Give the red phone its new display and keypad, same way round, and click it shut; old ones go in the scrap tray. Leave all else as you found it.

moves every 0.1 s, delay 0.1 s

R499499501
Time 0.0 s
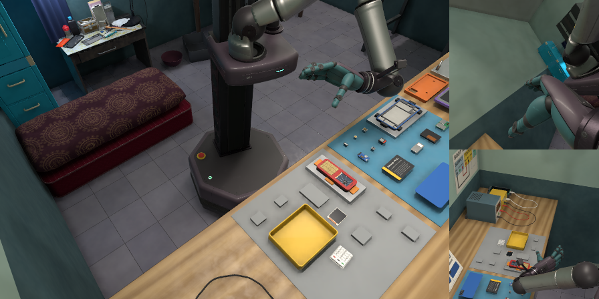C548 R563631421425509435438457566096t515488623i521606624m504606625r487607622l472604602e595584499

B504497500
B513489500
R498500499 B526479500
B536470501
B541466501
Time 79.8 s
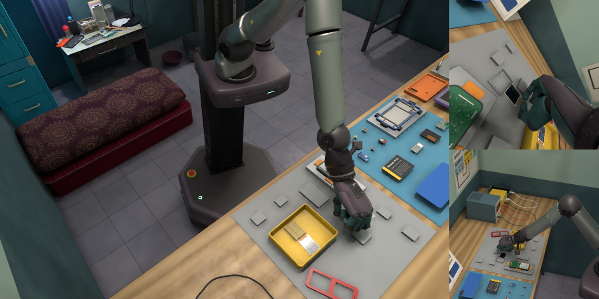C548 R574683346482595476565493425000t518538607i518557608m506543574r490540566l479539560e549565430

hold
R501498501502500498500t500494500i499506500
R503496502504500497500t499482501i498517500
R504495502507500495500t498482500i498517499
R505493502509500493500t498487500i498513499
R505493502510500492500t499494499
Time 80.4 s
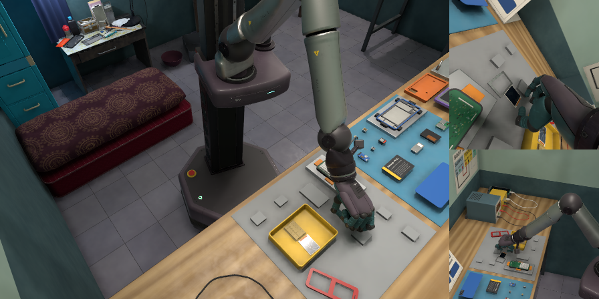C548 R576682347485597480565495424022t516521607i517573608m506543574r490540566l479539560e542564426

R505492501511499491500i500502500
R505492502511499491500
R505492501510500492500
R506492502509500493500
R506493502508500494500
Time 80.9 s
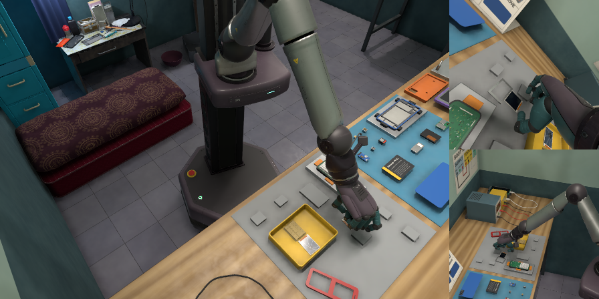C548 R578680348495600494565499424027t516518607i516576607m506543574r490540566l479539560e523564417

R504494502
hold
hold
hold
R500500501500500499500
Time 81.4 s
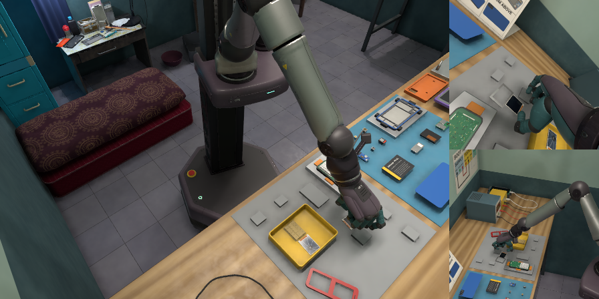C548 R580679349499600500565500424027t516518607i516576607m506543574r490540566l479539560e518565415

hold
hold
hold
R499499500
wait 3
R502503503
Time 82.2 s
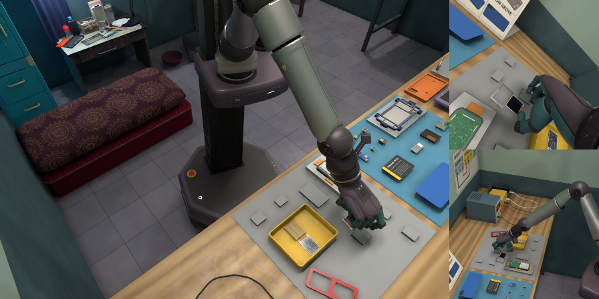C548 R580679348500600500565500424027t516518607i516576607m506543574r490540566l479539560e517565415

R504507506
R506513507500499500500
R506516507
R504517505
R502515503
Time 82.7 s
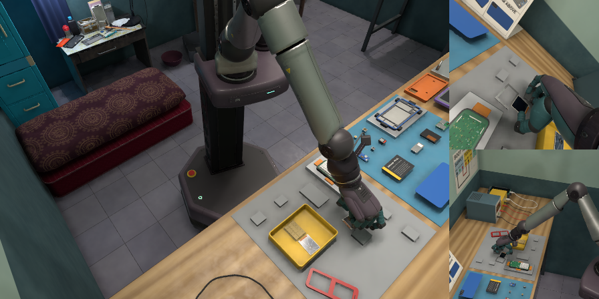C548 R582683350500600500565500424027t516518607i516576607m506543574r490540566l479539560e520567414

R501512502
R500509501
R499505501
hold
hold
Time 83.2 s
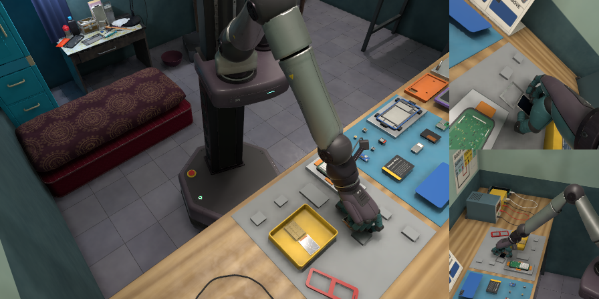C548 R583687351500600500566500425027t516518606i516576607m506543574r490540566l479539560e523569413

hold
Rt501505500i500495501
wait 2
Ri501495500
Rt500501500i501495500
Rt500498500i501495500
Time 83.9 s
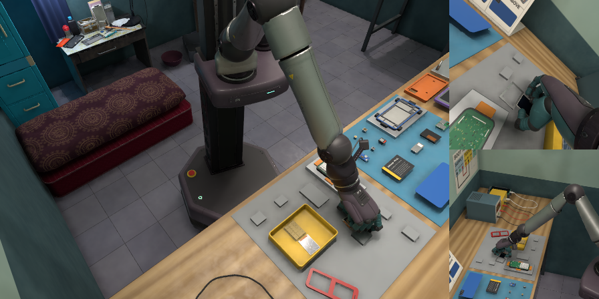C548 R583687351500600500566500424020t517523607i517571608m506543574r490540566l479539560e523569413

Rt499496500i500495500
Ri500495500
Ri501495500
Rt500499500i500495500
Ri500495500
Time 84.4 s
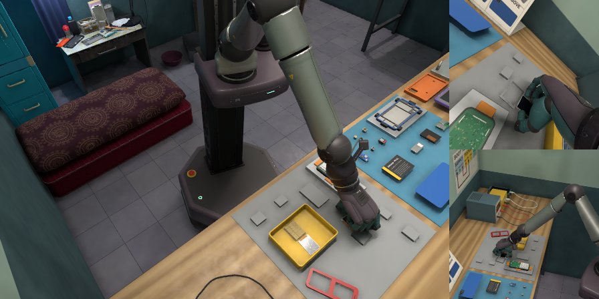C548 R583687351500600500566500424020t516519606i518565607m506543574r490540566l479539560e523569413

Rt501506499i501496498m500500499r500500499l500500499
Rt501513497i501491496m500500497r500500497l500500497
Rt502517495i503487493l501500497
Rt501511496i502488494m500500497r500500497
Rt501507497i502490495m500500497r500500497l501501498
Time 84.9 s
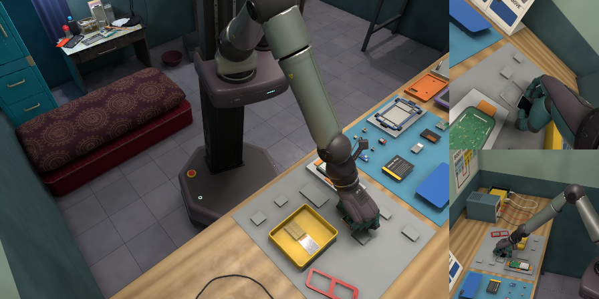C548 R582687351500600500566500424018t517522607i518566608m506544571r490540563l479539557e523569413

Rt500503498i501493497m500500497l500500498
Rt500501498i501495498r500501498l500501498
hold
Rm500500501r500501500l500500501
hold
Rr500500501
Rt499502499m500500501
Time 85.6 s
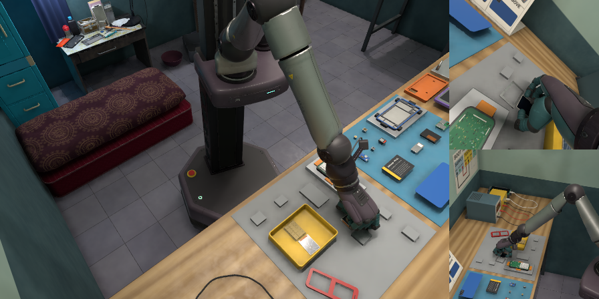C548 R582687351500600500566500425018t517521607i518565607m506543569r490541561l479540556e523569413

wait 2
R500497500
R500494500500501500500
R497491501500505500500
R493489503500510500500
R489491504500517500500
R488494504500521500500
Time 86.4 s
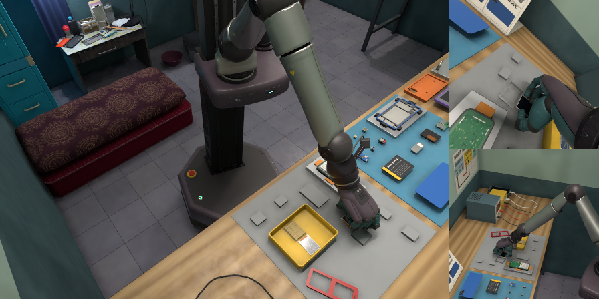C548 R582685351500600500562500422018t516521607i518565608m506543570r490541562l479540556e525567415

R488496504500525500500
R488497504499526500500
R487498504499526500500
R487499504499526500500
R488501503499524500500
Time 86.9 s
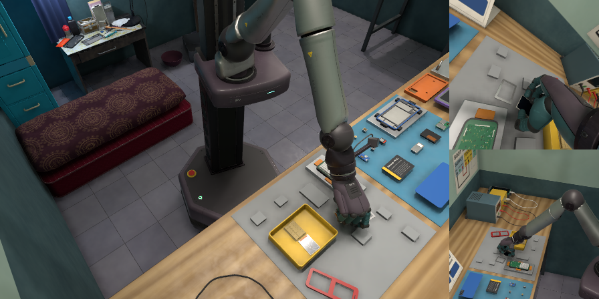C548 R577684353500600501535501406018t516521607i518565608m506543570r490541562l479540556e543563428

R489505503499520501500
R492506502499513501500
R495507501
R497505500500503500500
hold
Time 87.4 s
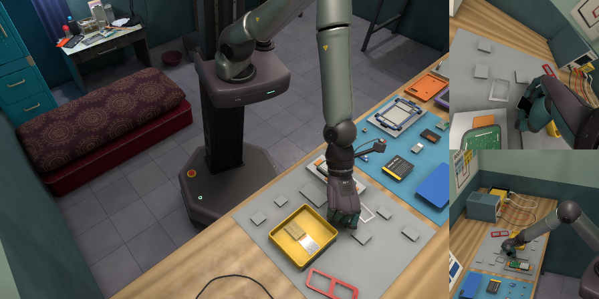C548 R574686353500600500511500401018t516521607i518565608m506543570r490541562l479540556e557567437

hold
R499500501
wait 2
Rt500501499i500498499
Rt500499500i500499500
Rt500498500i500502500
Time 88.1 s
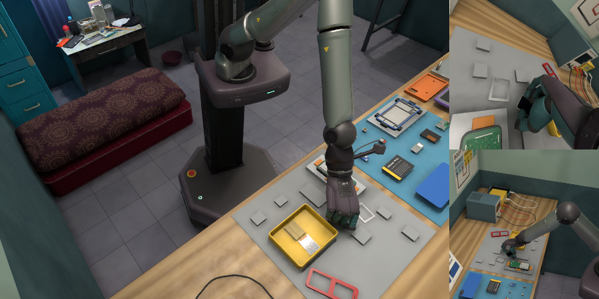C548 R574687353500600500510500401018t516521607i517565608m506543570r490541562l479540556e558567437

Rt498496500i499505500
Rt499493502i499513500m500500501r500500501l500500501
Rt500498500i499510500m500500503r500500502l500500502
Ri499508500m500500503
Rt500501499i499502500m500500503r500500502l500500502
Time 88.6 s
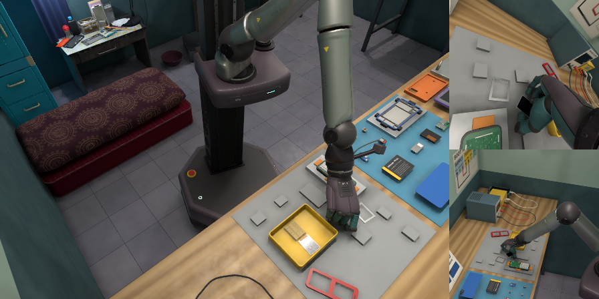C548 R574687353500600500510500401028t515516607i516576608m506543571r490541562l478540557e558567437

Rt501500500r500500502
hold
Rr500499502l501500501
hold
R498499501500502500500
R496498502500505500500i500499500
R495499502500507500500
